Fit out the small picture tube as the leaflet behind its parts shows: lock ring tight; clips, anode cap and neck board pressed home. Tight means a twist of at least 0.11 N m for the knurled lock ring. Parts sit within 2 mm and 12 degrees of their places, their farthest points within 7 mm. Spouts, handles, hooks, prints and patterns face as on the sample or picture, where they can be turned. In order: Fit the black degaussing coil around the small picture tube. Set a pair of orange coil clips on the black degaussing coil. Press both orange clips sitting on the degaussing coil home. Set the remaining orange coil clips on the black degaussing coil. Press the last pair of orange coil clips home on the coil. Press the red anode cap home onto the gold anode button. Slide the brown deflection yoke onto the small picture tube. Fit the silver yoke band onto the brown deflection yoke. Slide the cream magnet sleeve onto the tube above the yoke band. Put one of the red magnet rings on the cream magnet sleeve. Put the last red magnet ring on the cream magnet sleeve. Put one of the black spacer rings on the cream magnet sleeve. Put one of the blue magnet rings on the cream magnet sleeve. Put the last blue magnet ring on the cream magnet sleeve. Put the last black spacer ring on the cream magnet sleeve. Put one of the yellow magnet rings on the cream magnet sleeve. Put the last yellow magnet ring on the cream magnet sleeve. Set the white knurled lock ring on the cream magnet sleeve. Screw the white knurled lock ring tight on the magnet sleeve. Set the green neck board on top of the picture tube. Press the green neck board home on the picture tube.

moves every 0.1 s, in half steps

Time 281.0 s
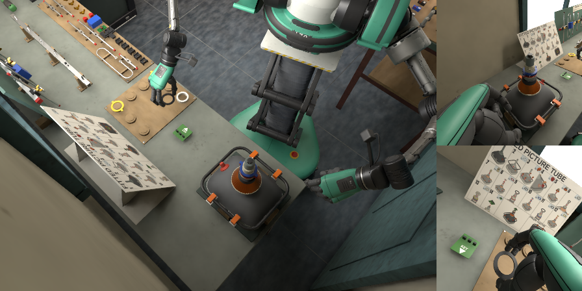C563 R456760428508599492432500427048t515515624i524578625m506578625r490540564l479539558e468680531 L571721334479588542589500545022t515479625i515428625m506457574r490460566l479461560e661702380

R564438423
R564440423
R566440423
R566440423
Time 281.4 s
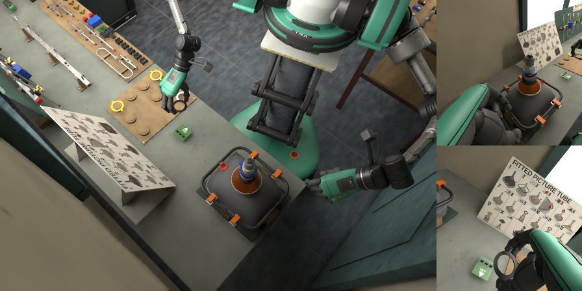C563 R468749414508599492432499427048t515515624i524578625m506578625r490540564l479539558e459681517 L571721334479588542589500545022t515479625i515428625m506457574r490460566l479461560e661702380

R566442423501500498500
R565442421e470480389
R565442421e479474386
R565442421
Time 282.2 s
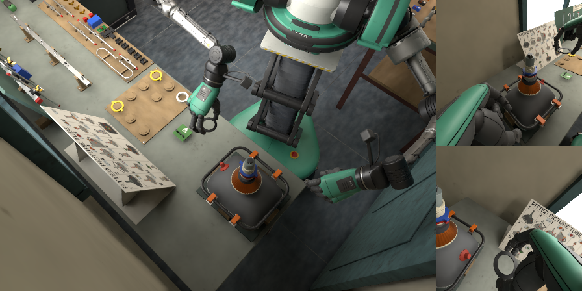C563 R496724379509599492431500427048t515515624i524578625m506578625r490540564l479539558e454672471 L571721334479588542589500545022t515479625i515428625m506457574r490460566l479461560e661702380

R566444421e536466398
R566446421e545464403
R567448419
R567448419
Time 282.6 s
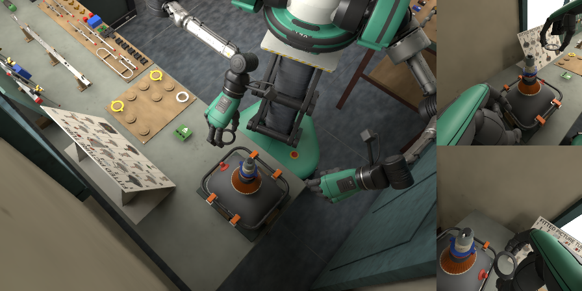C563 R508714365509599492431500427048t515515624i524578625m506578625r490540564l479539558e463665451 L571721334479588542589500545022t515479625i515428625m506457574r490460566l479461560e661702380

R567454419
R561470426
R552488434e560492438
R535502452e543496458
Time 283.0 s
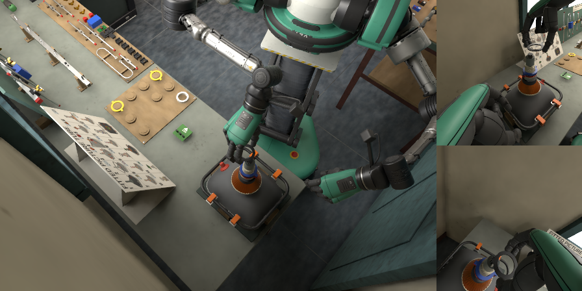C563 R522708348509599492432501427048t515515624i524578625m506578625r490540564l479539558e476662435 L571721334479588542589500545022t515479625i515428625m506457574r490460566l479461560e661702380

R522506469
R510506486
hold
R498500499
hold
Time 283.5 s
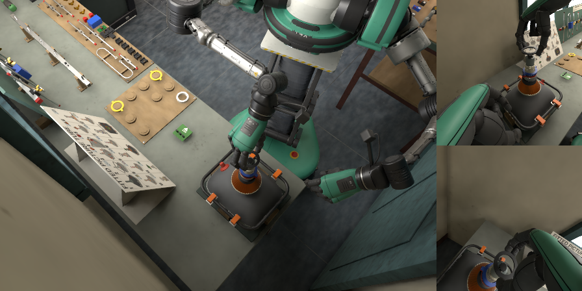C563 R524709345509599492432500427048t515515624i524578625m506578625r490540564l479539558e480662432 L571721334479588542589500545022t515479625i515428625m506457574r490460566l479461560e661702380

R498502501
R499514502
R501528504499500498500
R501542504
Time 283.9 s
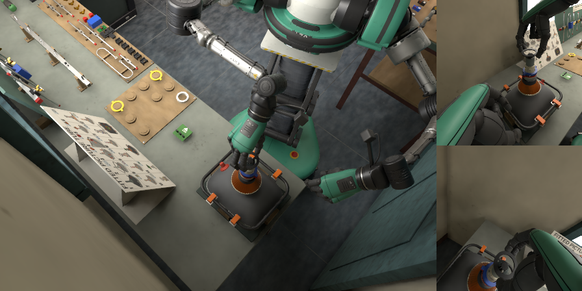C563 R524712345509599491432500427048t515515624i524578625m506578625r490540564l479539558e479664432 L571721334479588542589500545022t515479625i515428625m506457574r490460566l479461560e661703380

R501548502
R502542501
R500532500
R499518502
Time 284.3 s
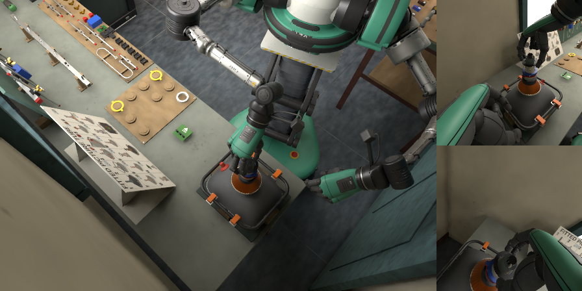C563 R524720345510599491432500427048t515515624i524578625m506578625r490540564l479539558e478668432 L571721334479588542589500545022t515479625i515428625m506457574r490460566l479461560e661703380

hold
R500502500
hold
hold
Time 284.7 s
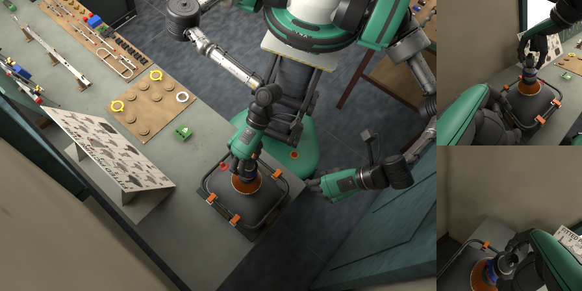C563 R524721345510599491432500427048t515515624i524578625m506578625r490540564l479539558e478669432 L571721334479588542589500545022t515479625i515428625m506457574r490460566l479461560e661703380

R502500499
R502500501
R501500502
R499500504
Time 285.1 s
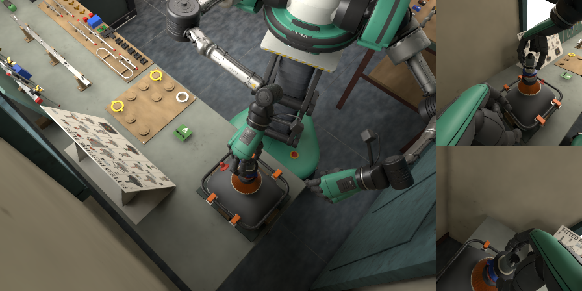C563 R524722345510599491432500427048t515515624i524578625m506578625r490540564l479539558e478669431 L571721334479588542589500545022t515479625i515428625m506457574r490460566l479461560e661703380

R498502501e499494502
R498512499
R500522500
R502528501
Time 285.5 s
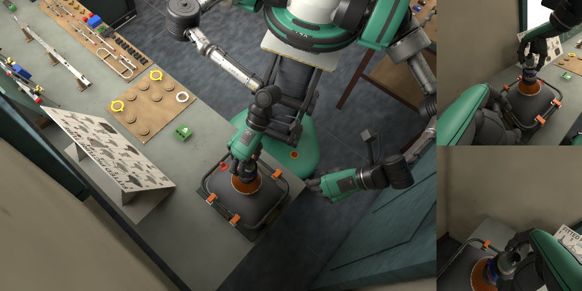C563 R524724345510599491432500427048t515515624i524578625m506578625r490540564l479539558e478669431 L571721334479588542589500545022t515479625i515428625m506457574r490460566l479461560e661702380

R502524501
R500514500
hold
hold
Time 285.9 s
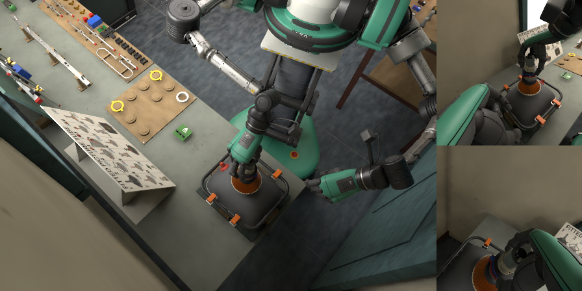C563 R524727345510599491432500427048t515515624i524578625m506578625r490540564l479539558e478671431 L571721334479588542589500545022t515479625i515428625m506457574r490460566l479461560e661702380

hold
Rt500501500
Rt500499500i500499500m500499500
Ri500501500m500501500
Rt500498500i500502500m500502500
Rt500498500i500503500m500503500
Rt500496500i500504500m500504500
Rr500500501l500500501
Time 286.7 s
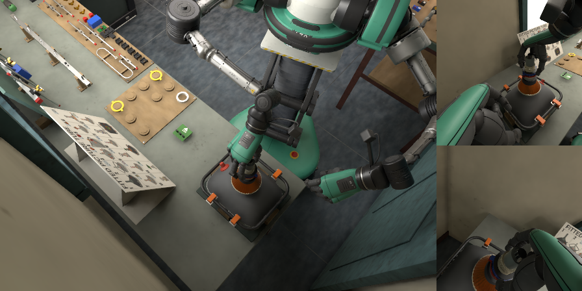C563 R524727345510599491432500427054t515512624i524581625m506581625r490540564l479539558e478671431 L571721334479588542589500545022t515479625i515428625m506457574r490460566l479461560e661702380

Rr500500502
Ri500501500m500501500
Rl500500501
R498492501
R494478505
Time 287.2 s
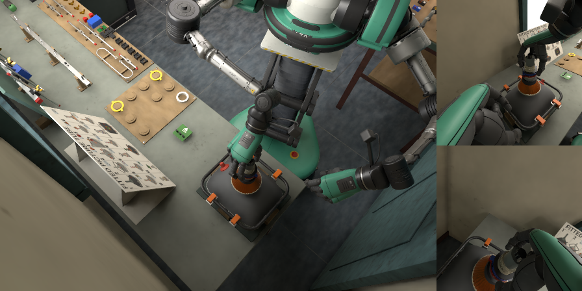C563 R524727345510599491432500427058t515510624i524583625m506583625r490540566l478539559e478671431 L571721334479588542589500545022t515479625i515428625m506457574r490460566l479461560e661702380

R479474517500502500500
R455480535500504500500e465488536
R432498549500506500500e449494554
R418516560500506500500e441502568
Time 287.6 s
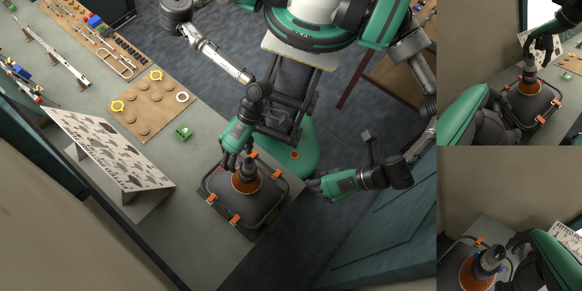C563 R515723351510599490430500429058t515510624i524583625m506583625r490540566l478539559e471669438 L571721334479588542589500545022t515479625i515428625m506457574r490460566l479461560e661702380

R413530564502506501500e440512576
R410536566502506501500e446518580
R413538564502506501500e450518586
R415542565500506500500e459516586
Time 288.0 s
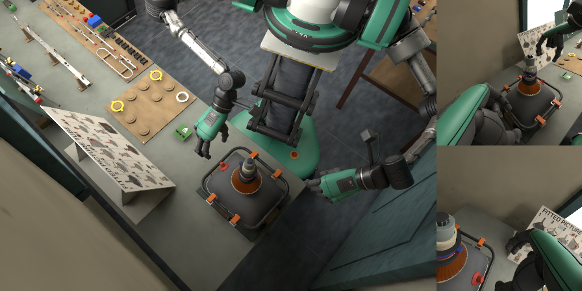C563 R497731365509599491427500432058t515510624i524583625m506583625r490540566l478539559e460672455 L571721334479588542589500545022t515479625i515428625m506457574r490460566l479461560e661702380

R415540565500506500500
R415540565500506500500
R413540564502506501500
R413542564502506501500
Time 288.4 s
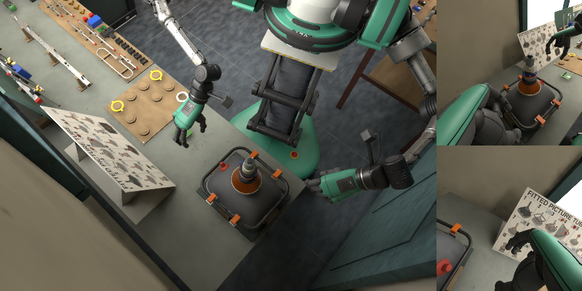C563 R480739378509599490424500435058t515510624i524583625m506583625r490540566l478539559e454676474 L571721334479588542589500545022t515479625i515428625m506457574r490460566l479461560e661702380

R415542565500506500500
R415542563499506502500
R415542563499506502500
R413542562500506500500
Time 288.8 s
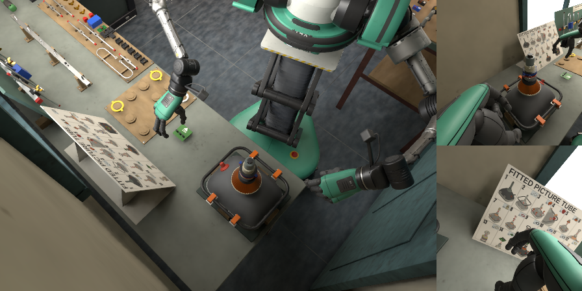C563 R462748391508599490422500438058t515510624i524583625m506583625r490540566l478539559e453680492 L571721334479588542589500545022t515479625i515428625m506457574r490460566l479461560e661702380

R413542564500506500500
R413542564502506501500
R413540564
R415540563499504502500
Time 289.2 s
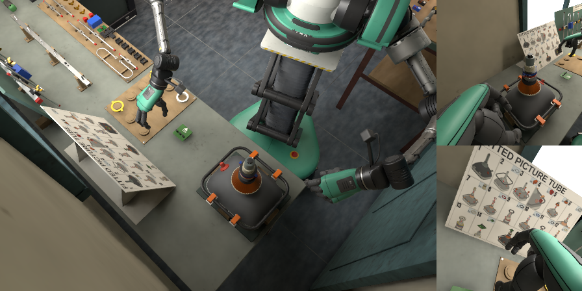C563 R447756403508599490420500441058t515510624i524583625m506583625r490540566l478539559e455681505 L571721334479588542589500545022t515479625i515428625m506457574r490460566l479461560e661702380

R413540562499506502500
R413540562500506500500
R413540562500506500500
R413540562
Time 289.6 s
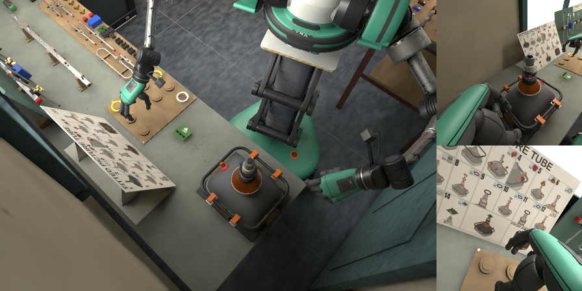C563 R429764416507599490418500443058t515510624i524583625m506583625r490540566l478539559e458681513 L571721334479588542589500545022t515479625i515428625m506457574r490460566l479461560e661702380

R411540562499504502500
R411540562499504502500
R418536560500504500500
R427530552500504500500
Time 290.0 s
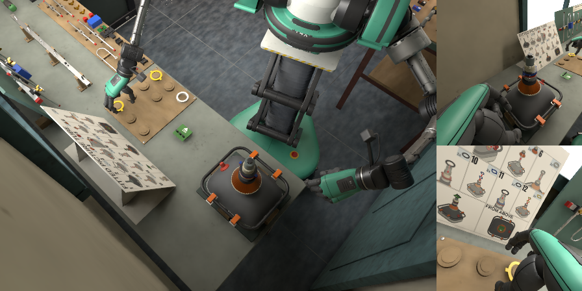C563 R411772429507599490416500446058t515510624i524583625m506583625r490540566l478539559e458681514 L571721334479588542589500545022t515479625i515428625m506457574r490460566l479461560e661702380

R443524540
R461518528
R477510516
hold
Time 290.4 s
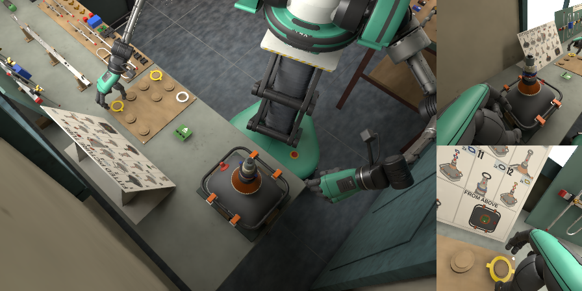C563 R400778437507599490415500447058t515510624i524583625m506583625r490540566l478539559e458682513 L571721334479588542589500545022t515479625i515428625m506457574r490460566l479461560e661702380

hold
R500498500
hold
hold
R502514501499502502500
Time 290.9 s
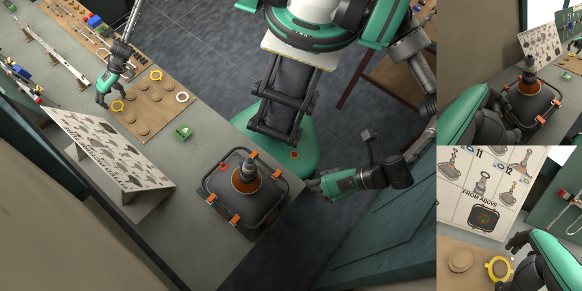C563 R400777437507599490415500447058t515510624i524583625m506583625r490540566l478539559e458682513 L571721334479588542589500545022t515479625i515428625m506457574r490460566l479461560e661702380

R504528501
R504534499500502500500
R502530499
R502518501
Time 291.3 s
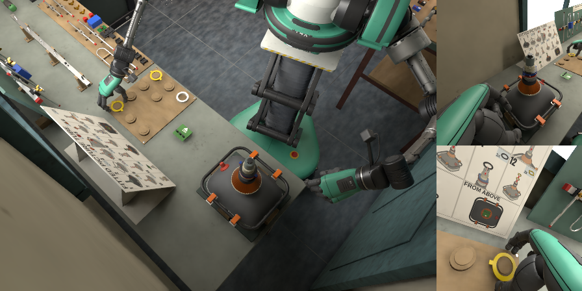C563 R400784437506599490415500448058t515510624i524583625m506583625r490540566l478539559e457684510 L571721334479588542589500545022t515479625i515428625m506457574r490460566l479461560e661702380

hold
hold
hold
hold
Rt500505500i500495500m500495500
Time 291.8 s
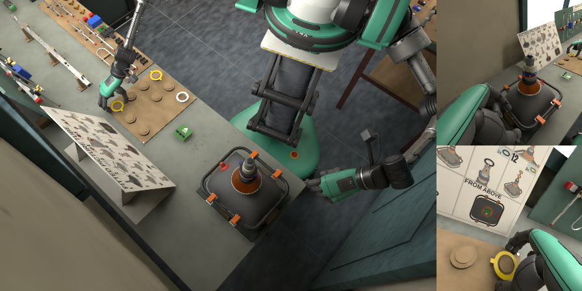C563 R400784437506599490415500448058t515510624i524583625m506583625r490540566l478539559e457684509 L571721334479588542589500545022t515479625i515428625m506457574r490460566l479461560e661702380

hold
Rt500505500i500495500m500495500
Rt500504500i500495500m500495500
Rt500504500
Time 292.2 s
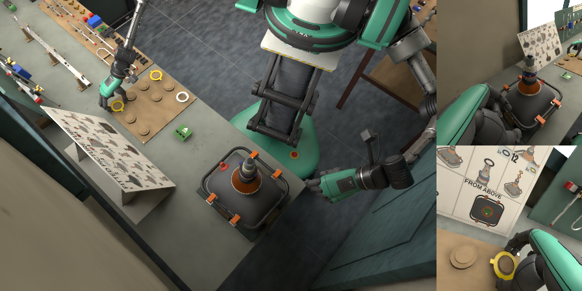C563 R400784437506599490415500448048t515515624i524578625m506578625r490540566l478539559e457684509 L571721334479588542589500545022t515479625i515428625m506457574r490460566l479461560e661702380

Rt500501500i499500500m500500499
R500492500i500501500m500501500r500500499l501500499
R502478499r500500498
R513460489t500502500i500499500m500499500
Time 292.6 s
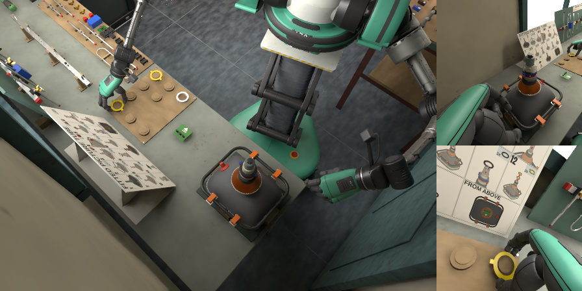C563 R400783437506599490415500448048t515514625i524578626m506578625r490540565l479539559e457683510 L571721334479588542589500545022t515479625i515428625m506457574r490460566l479461560e661702380

R532448476l500500499
R553442461
R566438450
R575438443
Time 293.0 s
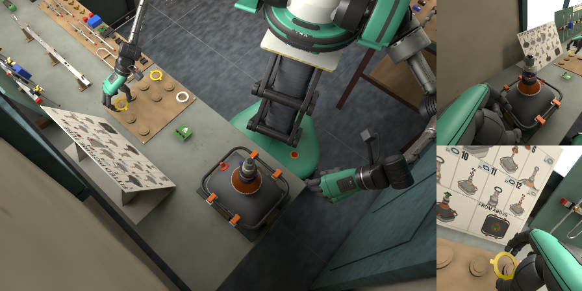C563 R410771430505599489415499448048t515515625i524578626m506578625r490540564l479539558e458681515 L571721334479588542589500545022t515479625i515428625m506457574r490460566l479461560e661702380

R579442442
R581444442501498498500
R581446442
R582446440
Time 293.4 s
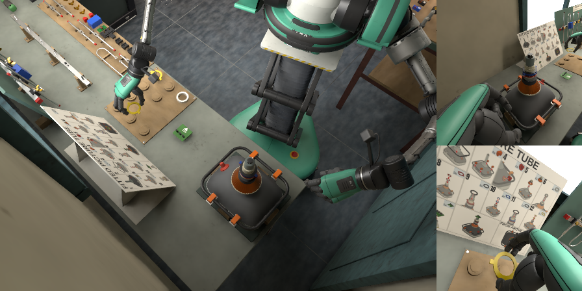C563 R424761420506599490415499448048t515515625i524578626m506578625r490540564l479539558e458680515 L571721334479588542589500545022t515479625i515428625m506457574r490460566l479461560e661702380

R584446441500498500500
R584448441
R581448442
R582448440501498498500
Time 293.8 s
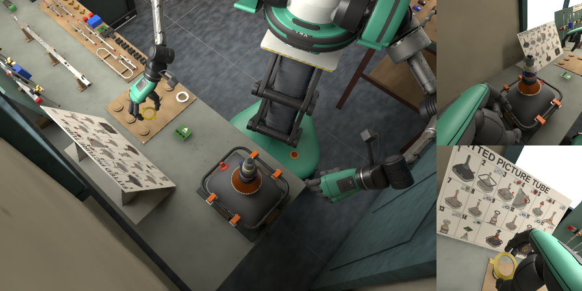C563 R443748406505599489415499447048t515515625i524578626m506578625r490540564l479539558e456681507 L571721334479588542589500545022t515479625i515428625m506457574r490460566l479461560e661702380

R582448440e484496439
R584450441
R582448440500498500500
R584450441
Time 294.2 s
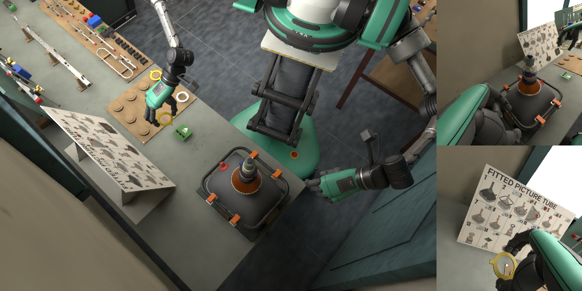C563 R460738393506599490416499446048t515515625i524578626m506578625r490540564l479539558e453680494 L571721334479588542589500545022t515479625i515428625m506457574r490460566l479461560e661702380

R582448440500498500500
R583448443e503484411
R584450441500498500500e511480405
R584450441e517480405
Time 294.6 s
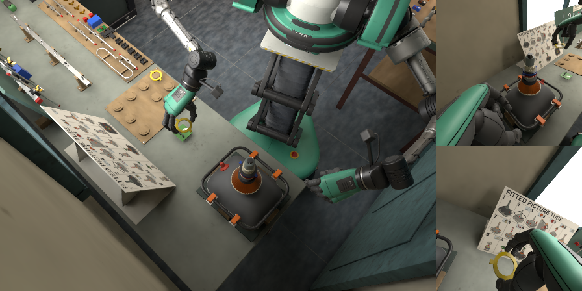C563 R477727381506599490416499445048t515515625i524578626m506578625r490540564l479539558e453677475 L571721334479588542589500545022t515479625i515428625m506457574r490460566l479461560e661702380

R584450439501498498500e523482407
R584452441e532480405
R582452440500498500500e539476407
R582452438
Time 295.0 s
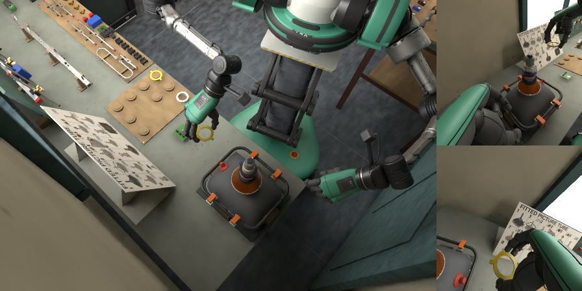C563 R494717368506599490417500445048t515515625i524578626m506578625r490540564l479539558e460673456 L571721334479588542589500545022t515479625i515428625m506457574r490460566l479461560e661702380

R584454439
R586458440500498500500
R585460437
R580472440498498499500e568478430
